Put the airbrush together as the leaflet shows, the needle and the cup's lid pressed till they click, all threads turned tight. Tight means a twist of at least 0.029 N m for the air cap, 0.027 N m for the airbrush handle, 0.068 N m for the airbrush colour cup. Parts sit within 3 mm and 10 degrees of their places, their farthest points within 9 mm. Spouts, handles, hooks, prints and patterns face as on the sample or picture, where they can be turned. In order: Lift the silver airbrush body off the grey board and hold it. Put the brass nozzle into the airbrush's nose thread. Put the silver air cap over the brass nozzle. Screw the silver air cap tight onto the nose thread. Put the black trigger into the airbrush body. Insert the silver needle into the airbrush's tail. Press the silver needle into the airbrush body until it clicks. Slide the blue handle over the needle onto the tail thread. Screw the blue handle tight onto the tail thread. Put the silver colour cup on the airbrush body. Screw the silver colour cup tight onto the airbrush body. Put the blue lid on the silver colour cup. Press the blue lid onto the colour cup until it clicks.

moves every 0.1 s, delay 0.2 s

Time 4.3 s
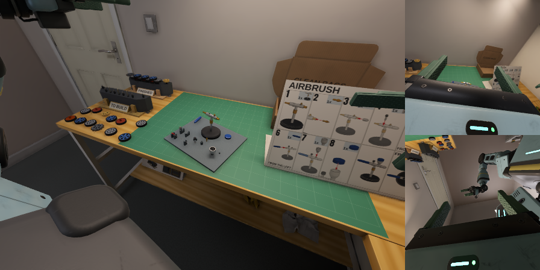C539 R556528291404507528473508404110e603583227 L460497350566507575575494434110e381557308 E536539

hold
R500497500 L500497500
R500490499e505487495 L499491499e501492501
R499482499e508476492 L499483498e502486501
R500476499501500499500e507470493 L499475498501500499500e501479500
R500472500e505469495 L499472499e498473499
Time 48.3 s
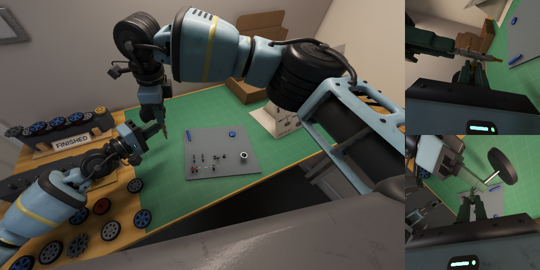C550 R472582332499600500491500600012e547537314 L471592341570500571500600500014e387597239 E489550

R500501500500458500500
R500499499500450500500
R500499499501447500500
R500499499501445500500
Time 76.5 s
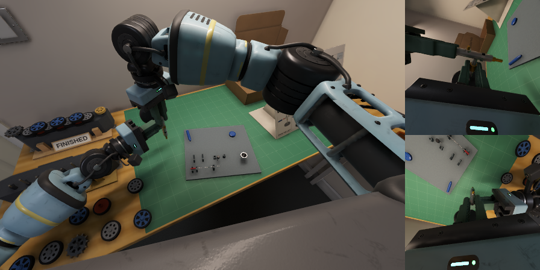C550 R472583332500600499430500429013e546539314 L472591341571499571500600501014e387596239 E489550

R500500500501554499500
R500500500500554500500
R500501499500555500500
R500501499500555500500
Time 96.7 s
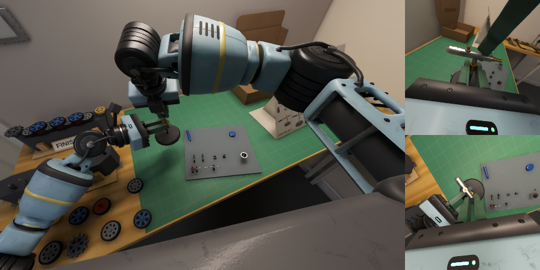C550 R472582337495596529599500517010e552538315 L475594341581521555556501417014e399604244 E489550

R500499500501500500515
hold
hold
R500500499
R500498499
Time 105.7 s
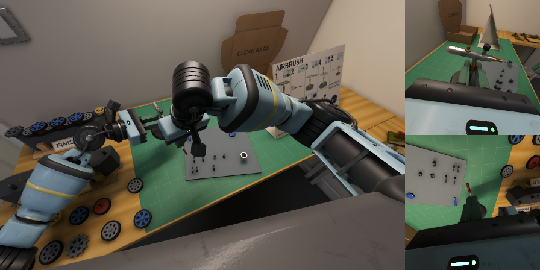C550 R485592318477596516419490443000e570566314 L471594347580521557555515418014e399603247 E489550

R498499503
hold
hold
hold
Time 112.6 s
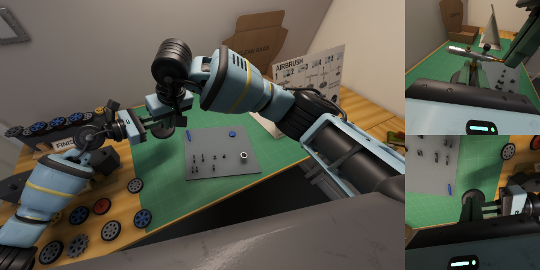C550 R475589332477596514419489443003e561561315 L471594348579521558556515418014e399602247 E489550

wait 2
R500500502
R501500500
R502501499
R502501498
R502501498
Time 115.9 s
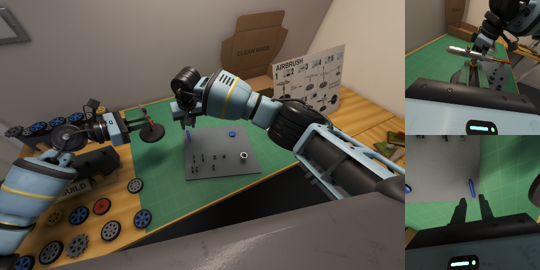C550 R487619358495599512404499471029e558567313 L460593344582521553556494417014e394601243 E489550

R500504501 L494498497
R500501500 L498498499499500499500
hold
hold
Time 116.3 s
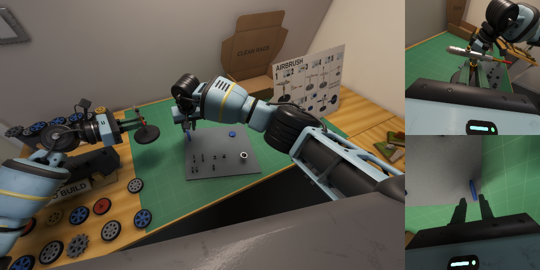C550 R487623359497599512404500472029e556569312 L456593343583521552555487418014e392600241 E489550

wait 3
R500501500
R499504500
R498508501
R498510501
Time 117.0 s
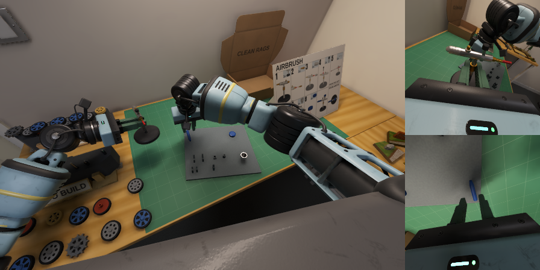C550 R487624359496599512404500472029e556569312 L456593343583521552555487418014e392599241 E489550

R498512501 L500498500500500499500
R498513501
R499513501
R500511501
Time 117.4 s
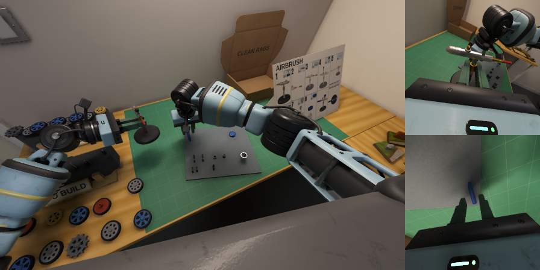C550 R486629359497599512404500472029e553571311 L456593343583521552555486418014e392600241 E489550

R500508501 L500498499
R500505501
R500502500
hold
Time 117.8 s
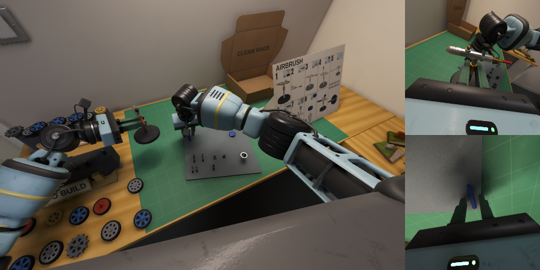C550 R486633360497599512404500472029e552573310 L456592343583521552555486418014e392600241 E489550

R500500500500500500481
R500500500
hold
hold
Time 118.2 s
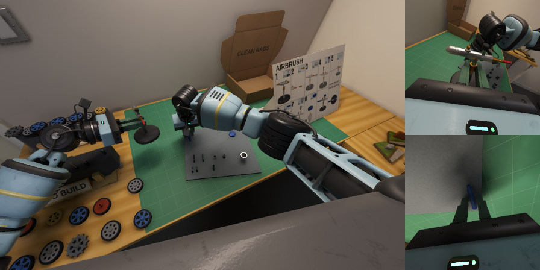C550 R486634360497599512404500472012e552573310 L456593343583521552555486418014e392600241 E489550

hold
R500499499500500500497
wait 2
R500496500
R501490499
R501480496500499500500
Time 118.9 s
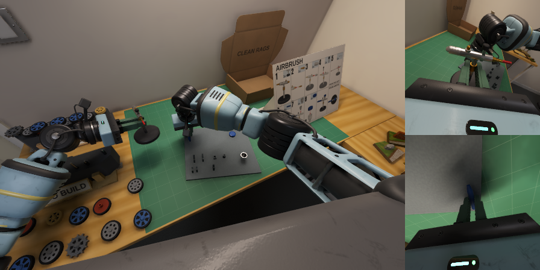C550 R486633360497599512404500472011e552573310 L456593343583521552555486418014e392600241 E489550

R501472493499498500500
R501464487498496499500 L502498500
R501459480497494499500 L505498501
R500457474497493499500 L509498501
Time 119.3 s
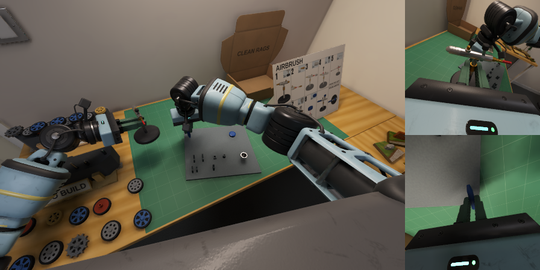C550 R486621357497599510405500469011e556568312 L456593343583521552555486418014e392600241 E489550

R500457469497492498500 L512498502
R500458466496492498500 L513498502
R499458465496492498500e505477506 L513498502
R498461464496492499500e505466507 L514499502
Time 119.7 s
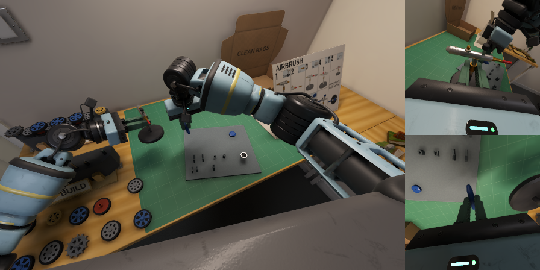C550 R487602344498600506409500458011e559562315 L461592344583521552555486418014e394600243 E489550

R497462463496492499500e503459506 L514498503
R495466465496493499500e500459503 L514497503
R492474470496494499500e495465501 L514499502
R491482481498496500500e495475499 L513498502
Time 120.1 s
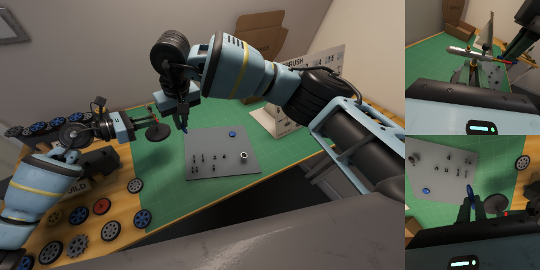C550 R485586329499600501415500448011e561546317 L467592345583521552555486418014e396601246 E489550

R493491491499498500500e494486499 L512499502
R496496498499499500500 L509498502
R498500501 L506500500
L502497500
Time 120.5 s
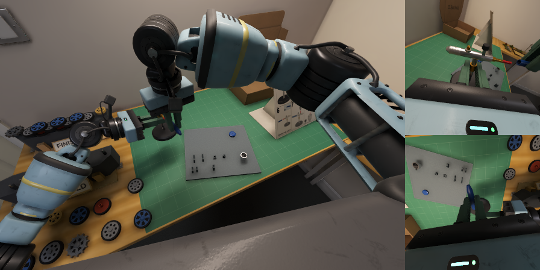C550 R482581323500600499417499444011e559538317 L472593346583521552555486418014e399601248 E489550

hold
R500500500
L500498500
hold
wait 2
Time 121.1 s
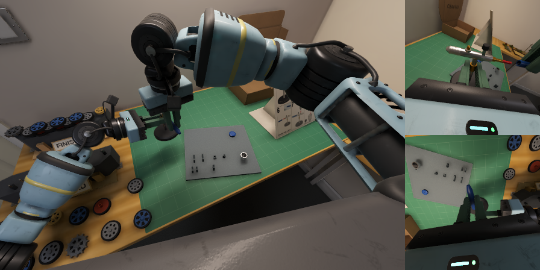C550 R482581324500600498417499444011e559538316 L473592346583521552555486418014e399601248 E489550

R499501501
R498502503500499500500
R496503506
R494503508
R494502510
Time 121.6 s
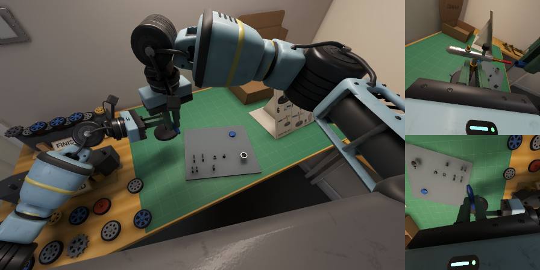C550 R481582325500600498418499443011e558539316 L473592346583521552555486418014e399601248 E489550

R493501511
R493501510
R493501510
R494501509
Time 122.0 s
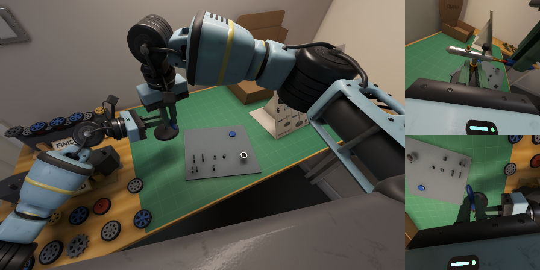C550 R478583330500600498418499443011e554539316 L473592346583521552555486418014e399601248 E489550

R496501506
R498500503
hold
hold
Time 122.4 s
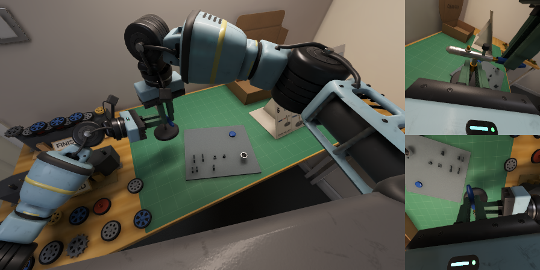C550 R476583333500600498418499443011e551539315 L473593346583521552555486418014e399601248 E489550

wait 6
R499500500
R499500501
R498500501
R498500501
R498500502
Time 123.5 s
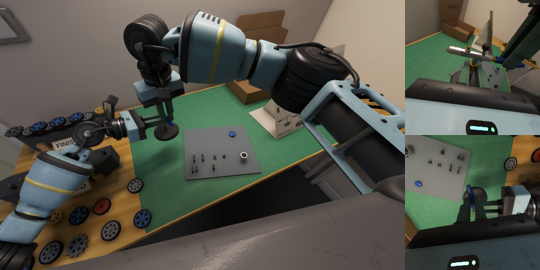C550 R476583333500600498418499443011e550539315 L473592346583521552555486418014e399601248 E489550

R499500503
hold
hold
hold
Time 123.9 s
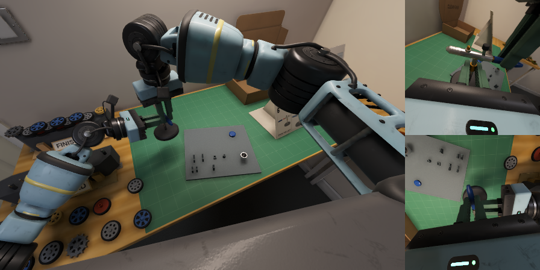C550 R475584334500600498418499443011e549539315 L473592346583521552555486418014e399601248 E489550

R500500500500500500516
hold
hold
hold
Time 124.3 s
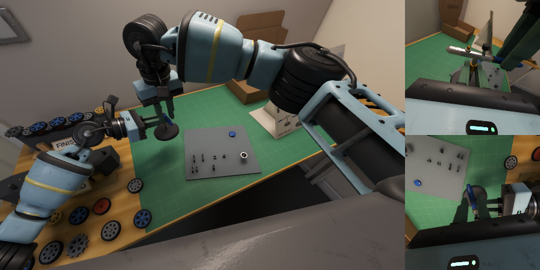C550 R475584334500600498418499443027e549539315 L473593346583521552555486418014e399601248 E489550

R500498500502500501500 L500498499498500498500
R501496501504500503500 L502498499494500495500
R502493503507500505500 L504497499489500492500
R502491504509500507500 L505496499484499489500
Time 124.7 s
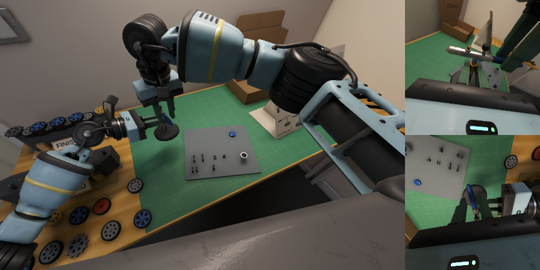C550 R475583335498600501418499443027e551538315 L473592346584521551554481418014e399601249 E489550

R501489506511501508500 L506496499481499487500
R501489507512501508500 L506496498481500487500
R500490507512500508500 L506496498481500487500e507502504
R500491508512500508500 L506496499480500486500
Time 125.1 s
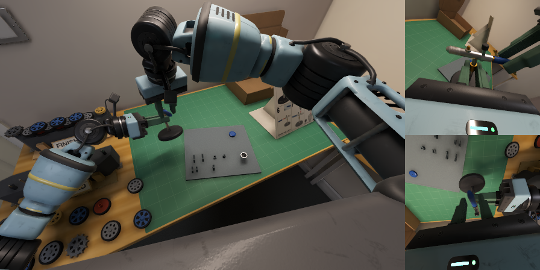C550 R475579337487598517417499444027e559537316 L476592346587519546549451428014e401601250 E489550

R500492509512501507500 L506496499480500486500
R500493509511501507500 L506496499481499487500
R499494508510500507500 L506496499483499488500
R500496506508500506500 L504497499486500490500
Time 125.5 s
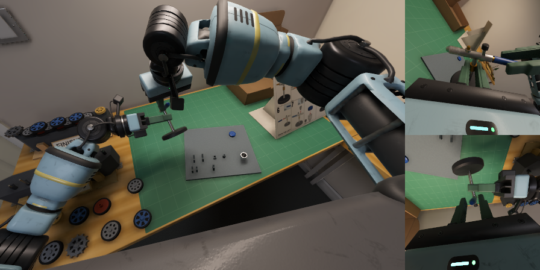C550 R475575341476591534417499444027e565536317 L478591345590515541536423447014e403602252 E489550

R500497504507494501500 L502498499491500494500
R500499502508483493500 L501498499496500497500
R499500500510471486500
R500500499512461481500
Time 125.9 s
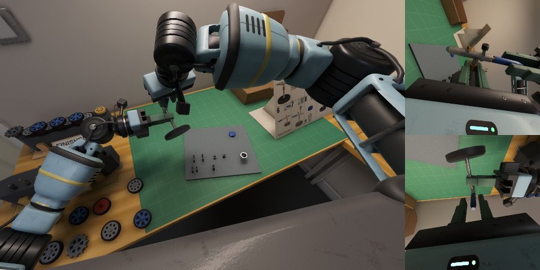C550 R475574343471586541424506435027e568536317 L480590345591512539529414459014e404602252 E489550

R500499499514456479500
R500499500515455479500e503485498
R500500500515454478500
R500500499515455478500
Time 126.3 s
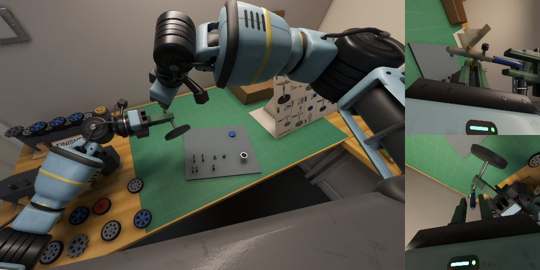C550 R475574343471586541484538409027e568531316 L480590345591512539529414459014e404602252 E489550

R500500499515454479500
R501500499515454478500
R501499500515454478500
R499499500515455478500
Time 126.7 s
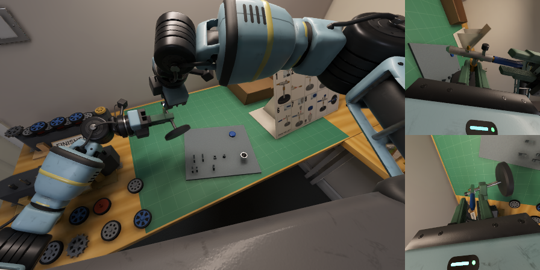C550 R475574343471586541556550434027e569527316 L480590345591512539529414458014e404602252 E489550

R500499500515454478500
R500499499515454479500
R500500499515454478500e499491498
R500500500515454478500
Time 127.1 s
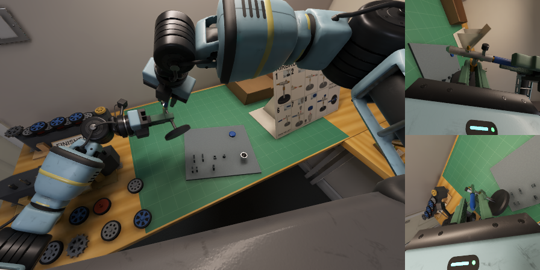C550 R475574343471586541593536491027e569525315 L480590345591512539529414458014e404602252 E489550

R500500500515454478500
R501499500515455478500
R500499499514459480500e500490497
R500500499511466484500
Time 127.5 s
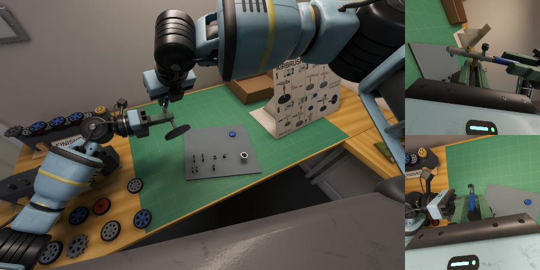C550 R475573343471587541575494565027e568521314 L480590345591512539529414458014e404602252 E489550

R500500499507477489500
R500501500503490495500
hold
hold
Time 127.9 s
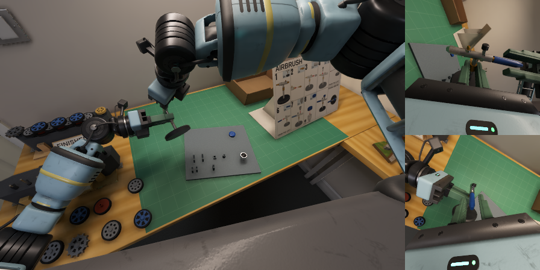C550 R475574343471587541545475586027e568519314 L480591345591512539529414459014e404602252 E489550

hold
hold
R500500499503490496500
R500500498506482492500
R501500498507482491500
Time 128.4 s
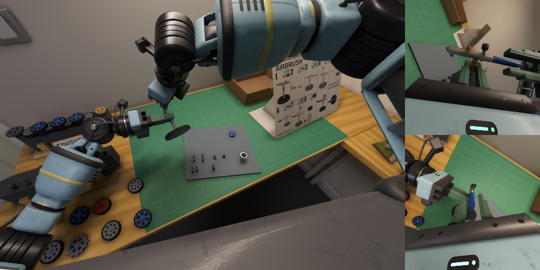C550 R475574344471587541544474586027e568519314 L480591345591512539529414458014e404602252 E489550

R501499499506485493500
R500500499503491496500
hold
R500500500
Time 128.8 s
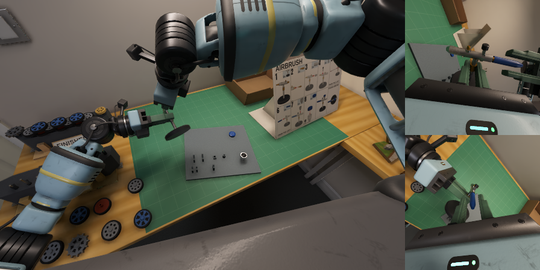C550 R475574343471586542517462591027e568518314 L480591345591512539529414458014e404602253 E489550

R500500500500500500482
hold
hold
hold
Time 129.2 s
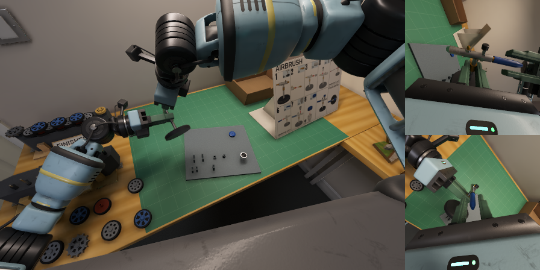C550 R475574343471586541516462591012e568518314 L480591345591512539529414458014e404602252 E489550

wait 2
R500500500499502501500
R500501500496512506500
R500501500492524511500 L500498500
R500500500488535516500
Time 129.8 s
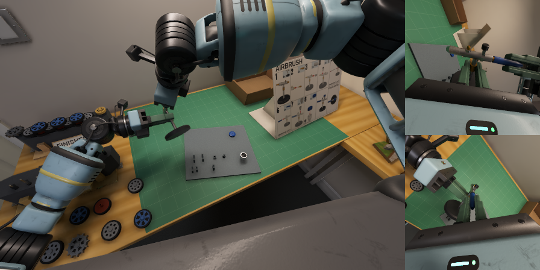C550 R475574343471586541520463591011e568519314 L480591345591512539529414458014e404602252 E489550

R500500500486543521500
R500501500485546522500e502504501 L500498500499500499500
R501501499484547522500
R500500499484547522500
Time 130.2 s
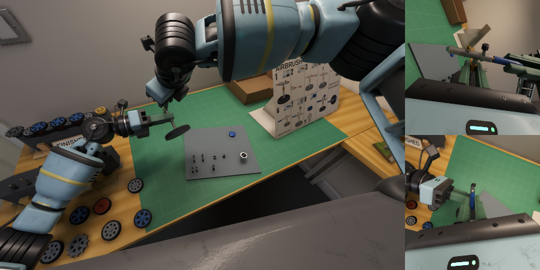C550 R475575343471586541572492569011e569521314 L480591345591512539529414458014e404602253 E489550

R500501499484547523500
R500501500485546522500
R500500500484547522500
R500501499484547522500
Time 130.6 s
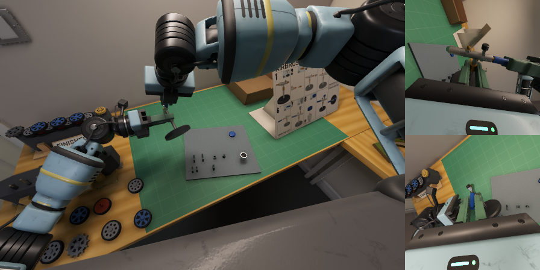C550 R475575343471586541596527512011e569524315 L480591345591512539529414459014e404602253 E489550

R501501499485546522500
R501501499485546522500e500508502
R500501499485546522500
R500501499484547523500
